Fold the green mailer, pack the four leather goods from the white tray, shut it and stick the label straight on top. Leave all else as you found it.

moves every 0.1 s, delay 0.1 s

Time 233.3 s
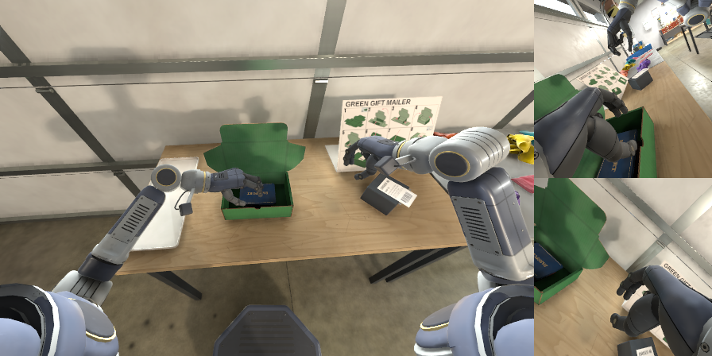C549 R559592343490598520472478593032t515523624i524570625m506570625r490540566l479539559e614599268 L487620337551586504419550471048t515484624i524422625m506419625r490460566l478461559e402615268 E500549

R457485511502504503500 L493506511504506497500t500497500i500505500m500505500
R457485511502504503500 L494507510504505497500t500497500i500505500m500504500
R457484510501504503500e481478541 L495508509504505497500t500497500i500505500m500504500
R457484510501503503500e477476539 L497510506503504498500t500497500i500505500m500504500
R458484511501503502500e473478537 L499511504502503499500t500496500i500505500m500504500
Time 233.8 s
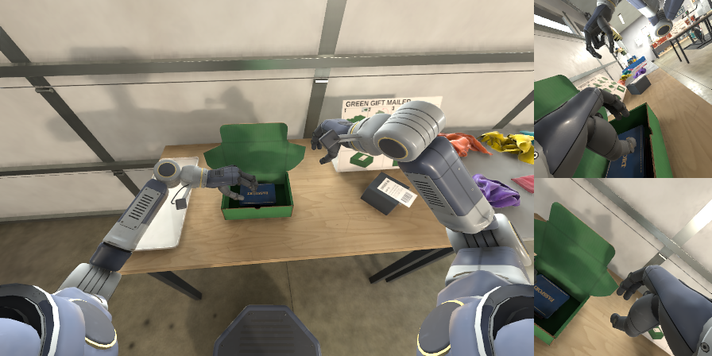C549 R535584350487597522480475595032t515523624i524570625m506570625r490540566l479539559e606588292 L484624343557582504420557484037t515480624i523430625m506427625r490460566l478461559e405616272 E500549

R458486514501504501500e468477536 L501511501501502499500i500505500m500504500
R460487519501504500500 L502511500t500496500i500505500m500504500
R463490525501503498500 L503511499t500496500i500505500m500504500
R466492530501503496500 L504511498t500496500i500505500m500504500
R467493533501503496500 L504511497t500496500i500505500m500504500
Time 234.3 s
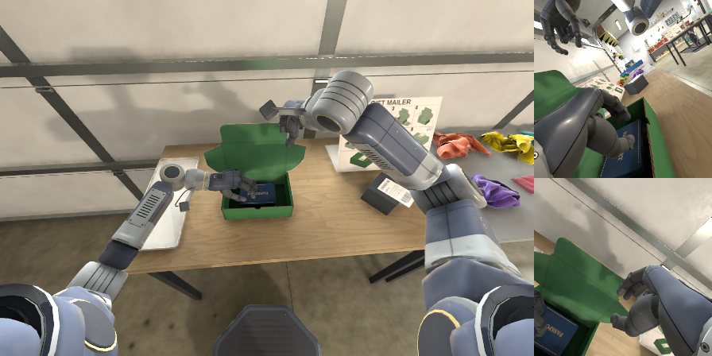C549 R512577360488596524486474596032t515523624i524570625m506570625r490540566l479539559e589575310 L485631345559581503420559488024t515475624i524438625m506433625r490460566l478461559e408617272 E500549

R468494533501502496500e465481516 L504511498t500496500i500505500m500504500
R472498530501502495500e468483512 L503509498t500496500i500505500m500504500
R477502525501502496500e470488509 L502507498t500496500i500505500m500504500
R486510515501501498500 L501505498t500496500i500506500m500504500
R494516506501501499500 L501504497t500496500m500504500
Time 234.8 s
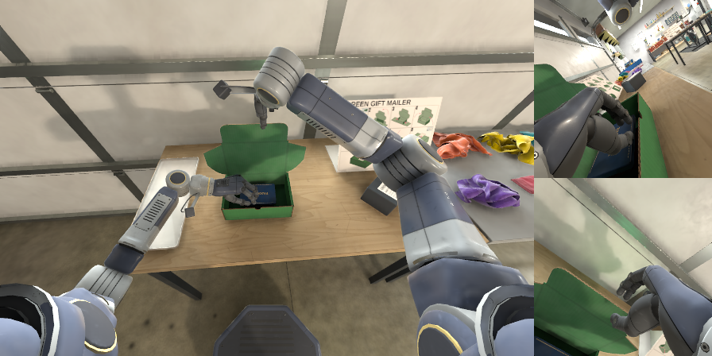C549 R496575377498597525489475596032t515523624i524570625m506570625r490540566l479539559e569566318 L487636344559581503420559488012t515469624i524445626m506439625r490460566l478461559e410619271 E500549

R500520500 L502504496t500496500m500504500
R501518498 L502503496t500496500m500505500
R502511498 L501502498t500496500m500505500
Lt500496500m500505500e497497502
R501500499 Lt500496500m500504500
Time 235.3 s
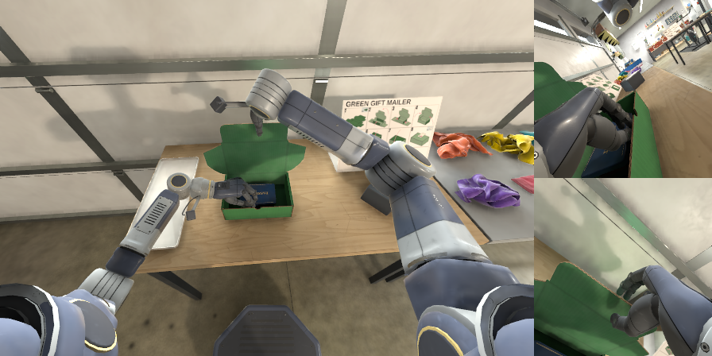C549 R494584378499597526489474596032t515523624i524570625m506570625r490540566l479539559e568570318 L487638343559581503420559488000t515463624i524450626m506446625r490460566l478461559e411620269 E500549

Lt500496500
Lt500498499i500501499
Lt501494498i499503499m500503499r500500499l501499499
Lt501490496i499505498m500505497r500500497l501500497
R502499499 L502499498t501492498m500504498l501500497
Lt500497499i499502499m500501499r500500497l500500497
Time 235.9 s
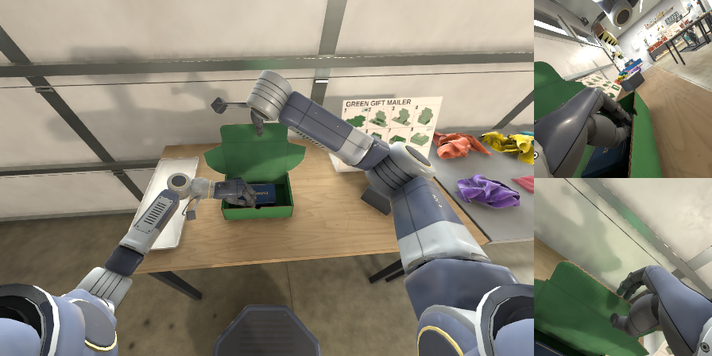C549 R494584378499597526489474596032t515523624i524570625m506570625r490540566l479539559e568571318 L487639343559581503420559488000t515459624i524450625m506450625r490460565l479461558e410620270 E500549

L501499499r500500497l500500498
Ll500499498
Lr500499498
Rt500505500i500496500m500495500
hold
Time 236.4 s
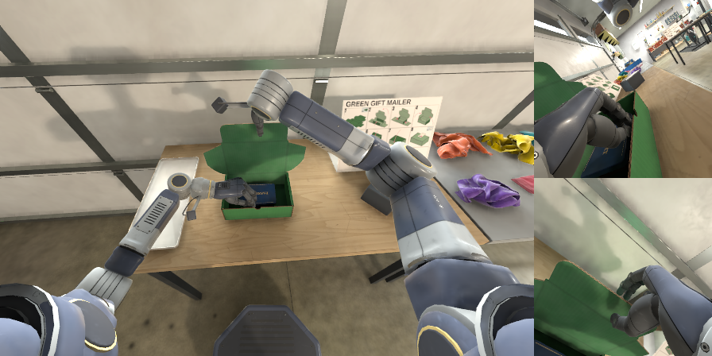C549 R495584378499597526489474596032t515523624i524570625m506570625r490540566l479539559e569571318 L487638343559581503420559488000t515459624i523450625m506450625r490459560l479460554e410620270 E500549

Lr499500500
Rt500504500i500496500m500495500
Rt500504500m500495500
Ri500496500m500495500
Rt500504500i500496500m500495500
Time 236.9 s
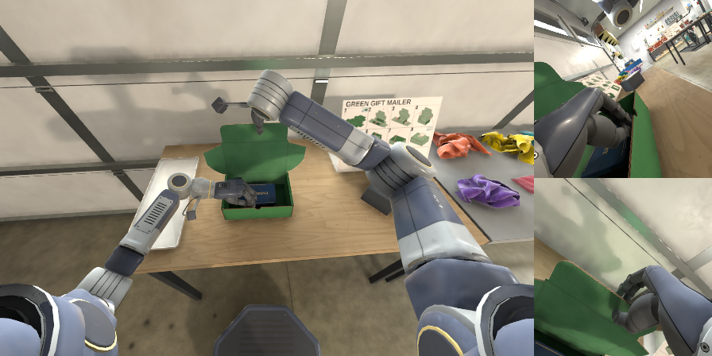C549 R495584378499597526489474596017t515531624i524563625m506561625r490540566l479539559e569571318 L487638343559581503420559488000t515459624i523450625m506450625r490459560l479460554e410620270 E500549

Rt499504500i500496500m500495500
Rt499504500i500496500m500495500
Rt500504500i500496500m500495500
Rt500504500i500496500m500495500
Rt500504500i500496500m500496500
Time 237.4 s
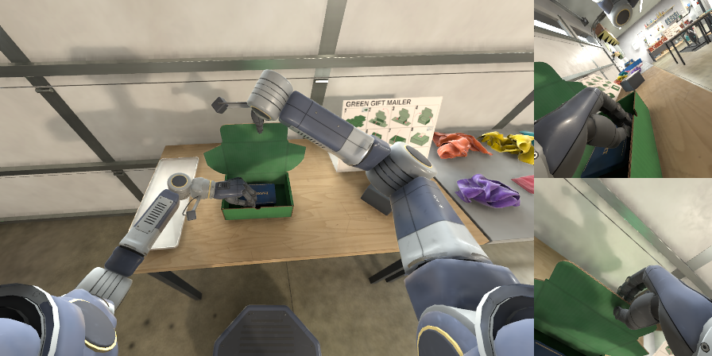C549 R495584378499597526489474596005t515536624i524557625m506554625r490540566l479539559e569571318 L487638343559581503420559488000t515459624i523450625m506450625r490459560l479460554e410620270 E500549

Rt500501500i500496500
Rt500499499i500496500m500500499
Rt500505499i500499500m500497499
Rt502516494i498495497m499493496r500500498l500500499
Rt503526490i497491496m499488494r500500497l500500497
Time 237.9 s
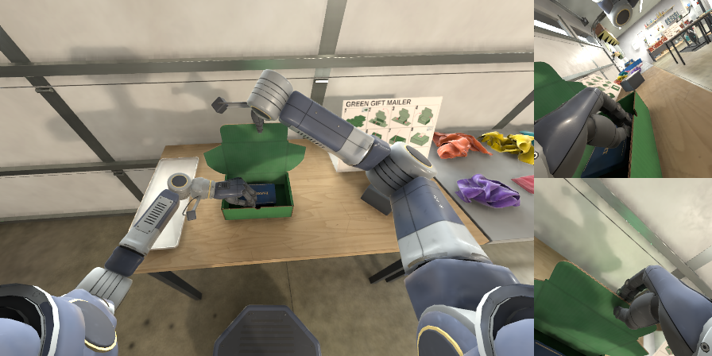C549 R495584378499597526489474596001t515537624i524553625m506552626r490540566l479539559e569571318 L487638343559581503420559488000t515459624i523450625m506450625r490459560l479460554e410620270 E500549

Rt503528487i497488494m499486492r500500497l501500497
Rr500500497
R501499498t503526488r500500497l501501498
Rr500500497l500500498
Rm502486492r500500497l500500498
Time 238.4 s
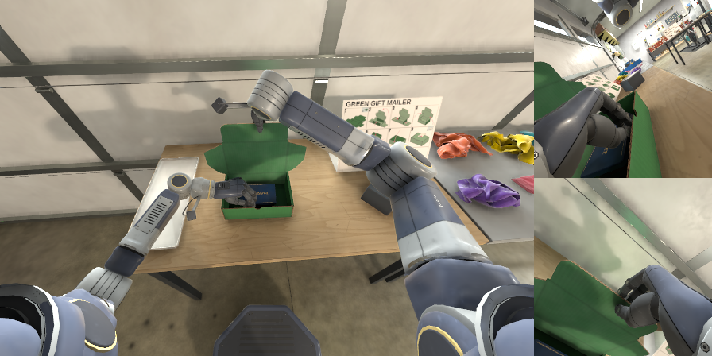C549 R495584378499597526489474596000t514540624i523553625m502551625r490540561l479540555e569571318 L487638343559581503420559488000t515459624i523450625m506450625r490459560l479460554e410620270 E500549

R501499499r500501497l500500498
R501500496504500500500
R501501489511500501500r500501498l500501498
R502503484516500501500e516512494
R502504483518500501500e514511494
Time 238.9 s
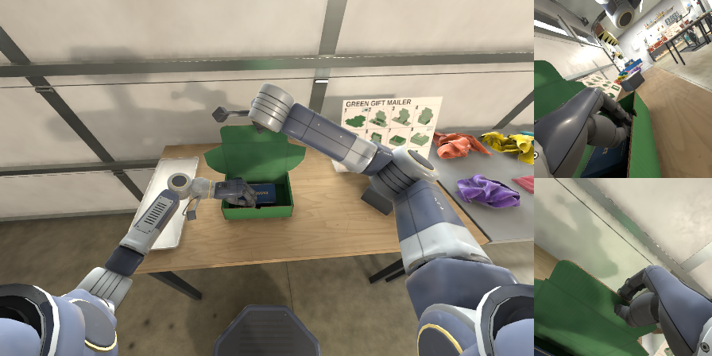C549 R495584376498593536489464593000t515540624i523553625m508552625r490541558l479540552e571573317 L487638343559581503420559488000t515459624i523450625m506450625r490459560l479460554e410620270 E500549

R501506484518500501500r499501499l500501499
R501508486518500501500
R501510487518500501500
R501512488518500500500t502524489r500502499
R501516488518500500500e507516493
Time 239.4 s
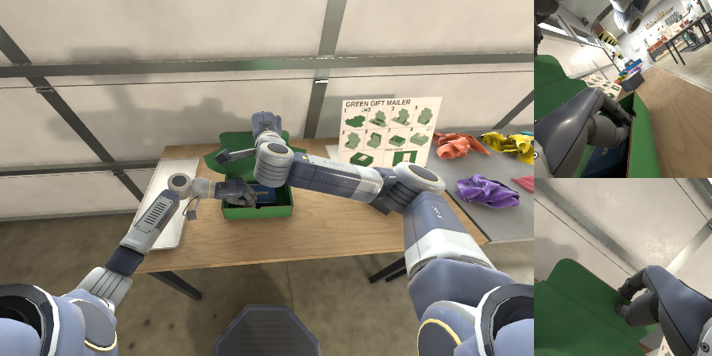C549 R495586369496575566490434574000t516541623i524555625m508553626r490542556l478542551e577580314 L487638343559581503420559488000t515459624i523450625m506450625r490459560l479460554e410620270 E500549

R501520489517500501500t502522490i497486494m496483491e506517492
R501526490516500501500e503519491
R501533492515500500500t503523489i497486494m497484491e501520491
R501536496514500500500e499520492
R501532499511501500500e497516494
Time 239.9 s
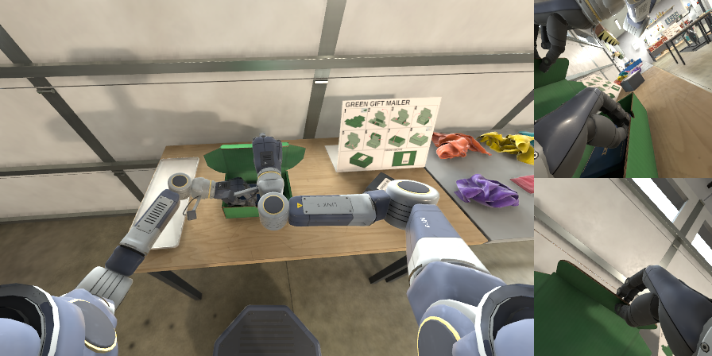C549 R496594364494549587492413548000t515541623i524554625m504553625r490543556l478542551e580589311 L487638344559581504420559488000t515459624i523450625m506450625r490459560l479460554e410619271 E500549

R501524500507501500500t504527487i497490496m502486493
R501516500
Li500502499
hold
Rt502526487i498488495m500482491
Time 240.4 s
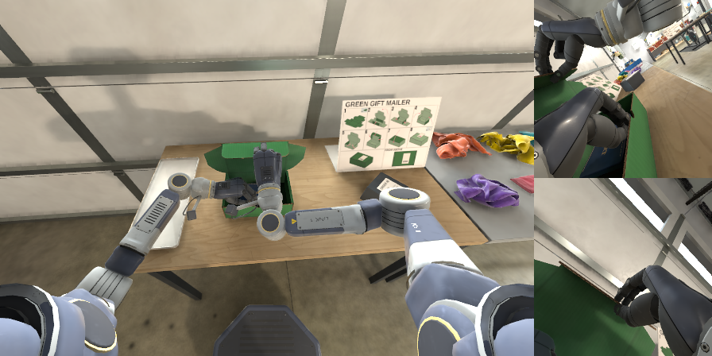C549 R496599364494538592493407537000t516540624i523555625m504556626r490543556l478542551e579594309 L487638344559581504420559488000t515459624i523450625m506450625r490459560l479460554e410620271 E500549

R500505501495499499500t501515494i499493498m501489496 Lt500498500i500501500m500500499r500500501l500500501
R500496499493499499500t500501500i500499500m499498500 Lt500506501i501492501m500492501r500500502l500500502
R500488498490500499500t500499500i500501500m497500499 Lt500516501i502484501m501482501l501502503
R500481499489501499500t500497500i500503500m498503499 Lt500519500i501482501m500480501r500500502l501502503
R501477498489500499500t501497500i500504500m499504500e500487506 L499494499t500515500i501483500m500485500r500500502l501501503
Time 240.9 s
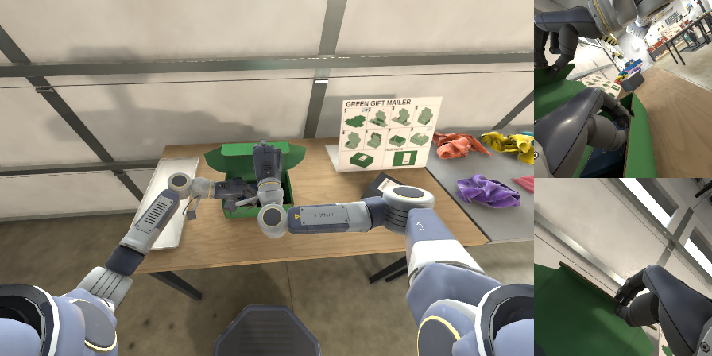C549 R496595363494546589492411546003t515539624i523556625m505556626r490543556l478542551e580592308 L487638343559581503420559488014t515468625i525440626m507438626r490459562l479461557e410619270 E500549

R501476497489500499500t500492500i500507500m499508500r500499502l500499501e499485507 L497485500i498489499r500500502
R502475493488500499500t500485500i500517499m500514499r500498504e498487506 L492477502500499500500i499495499r500500502
R503475485485499500500t499486500i500514500m501512499r500497505l501498505e497488505 L485474503498496499500i499499500r500500502l500499501
R509478484484498502500i501508500r500499506l501499504e504492501 L478476502494493498500
R517485490485496506500m501503500e518497493 L471480501491489498500
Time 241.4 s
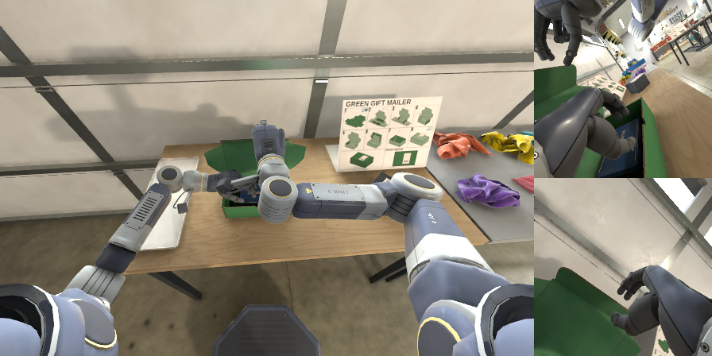C549 R497583358494566574491425566033t515524624i523573625m505571625r490541560l478540554e579585311 L482629344559580504421559483037t515479625i524427625m507427625r490459565l479461560e407617270 E500549

R525492497486495509500t500498500m501501500r500501503l500500502 L468483500489486498500
R529496502487495510500r500500502 L468485500489485498500
R529499504488494511500r500500502l500500502 L468486500489486498500
R529499504488494511500e534509471 L467486500489486498500e488495485
R529499504488494511500r500499501l500500502e531507471 L467486501489486498500e487493486
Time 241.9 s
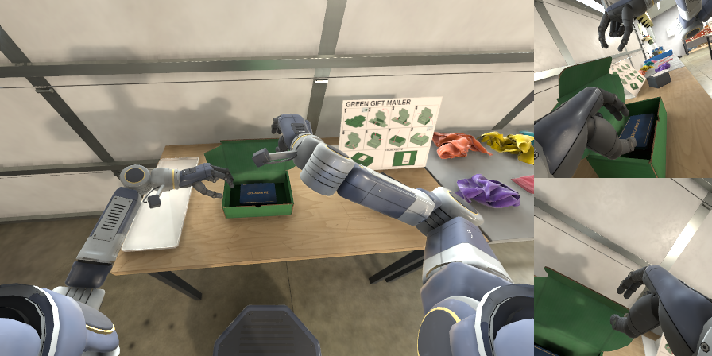C549 R510581358474580554495443582037t515521624i524573625m506573625r490541565l478539558e594588303 L464620345562578503432556452037t515479625i524427626m507427625r490459566l479461560e401616261 E500549

R529499504488494511500r500499501e527506471 L468486502488486498500e488492488
R529500505488494512500e523507472 L470486503488486497500e489492491
R529502506488495512500l501500501e518506475 L473486504488486497500
R528505509488496512500 L475487506488486498500
R527509514488497512500 L477487508488486498500
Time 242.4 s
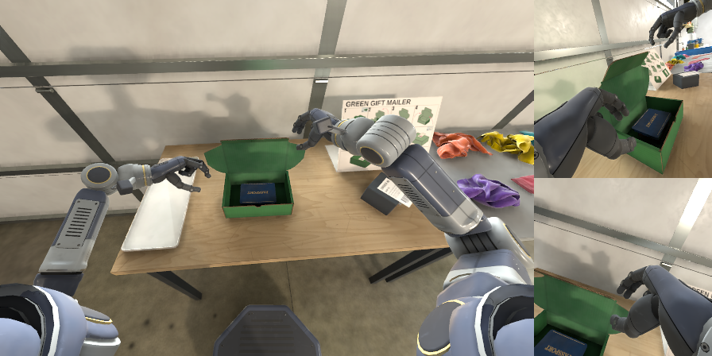C549 R525581360452582531496462593037t515521624i524573625m506573625r490540566l479539559e608591288 L448612347565576503452544424037t515479625i524427626m507427625r490459566l479461560e395612255 E500549

R527515520487498512500 L479488509488486498500
R526520524487500512500 L480488510488487497500
R525523526487501512500 L481488511489487497500
R525524526487501512500 L482489512488486497500
R522522524489501511500e495502505 L482489512488486498500e487480504
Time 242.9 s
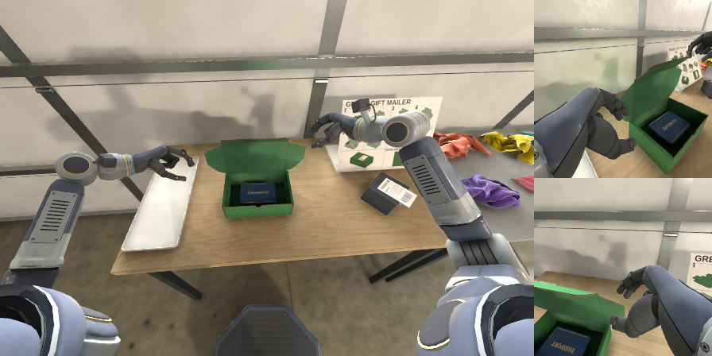C549 R539591372434574511500486599037t515521624i524573625m506573625r490540566l479539560e608597282 L436606353568573503476527407037t515479625i524427626m507427625r490459566l479461560e389605255 E500549

R518518520491501508500 L484488511488486497500e487479505
R513511513494501505500 L488489511489486497500e490482505
R506504505 L495491512491485497500e493486504
L503492512494483496500e495489503
R500500498500500500500 L511494511495482496500
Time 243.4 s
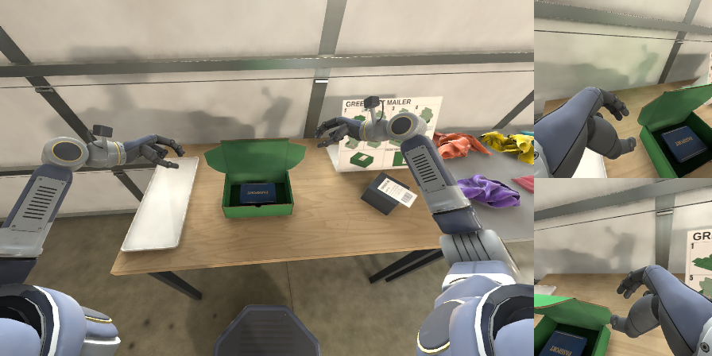C549 R545597380426567503502498600037t515521624i524573625m506573625r490540566l479539560e607597284 L430600360571570508505507400037t515479625i524427626m507427625r490459566l479461560e383595257 E500549

L516495511497482497500
L519496511498483497500
L516496508499487497500
L508498503
hold
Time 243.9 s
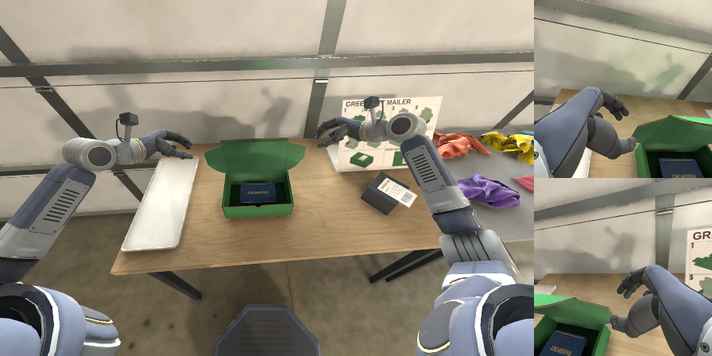C549 R545597380426567503502498600037t515521624i524573625m506573625r490540566l479539560e606597284 L438598366570567525532502405037t515479625i524427626m507427625r490459566l479461560e382592259 E500549

hold
hold
hold
R498502504 L502500507
R495505507499500500500 L505502513499501500500
